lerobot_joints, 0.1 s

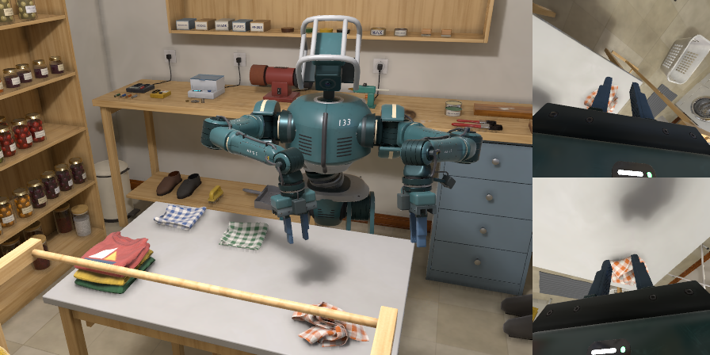R joints 104 17 -99 77 101 -78 26, 545 -26 966, 14 13 -98, -54 84 4, 33. L joints 101 38 -86 71 82 -93 -42, 610 273 1027, 26 9 -96, 93 25 28, 31. Torso joints 329. Base. Camera 1687 145 1661, -89 -20 -41, -21 98 -2
{"right_j1.pos": 103.9, "right_j2.pos": 17.1, "right_j3.pos": -98.9, "right_j4.pos": 77.2, "right_j5.pos": 101.0, "right_j6.pos": -77.6, "right_j7.pos": 26.4, "right_grip.pos": 30, "left_j1.pos": 101.2, "left_j2.pos": 37.5, "left_j3.pos": -85.6, "left_j4.pos": 70.9, "left_j5.pos": 81.9, "left_j6.pos": -93.4, "left_j7.pos": -42.1, "left_grip.pos": 28, "t1.pos": 328.7, "forward.pos": 0.0, "left.pos": 0.0, "turn_left.pos": 0.0}

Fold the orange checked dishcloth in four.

{"right_j1.pos": 102.6, "right_j2.pos": 15.8, "right_j3.pos": -97.8, "right_j4.pos": 72.9, "right_j5.pos": 100.2, "right_j6.pos": -76.6, "right_j7.pos": 15.7, "right_grip.pos": 30, "left_j1.pos": 100.8, "left_j2.pos": 35.2, "left_j3.pos": -86.9, "left_j4.pos": 69.6, "left_j5.pos": 81.2, "left_j6.pos": -92.1, "left_j7.pos": -49.4, "left_grip.pos": 28, "t1.pos": 328.3, "forward.pos": 0.0, "left.pos": 0.0, "turn_left.pos": 0.0}
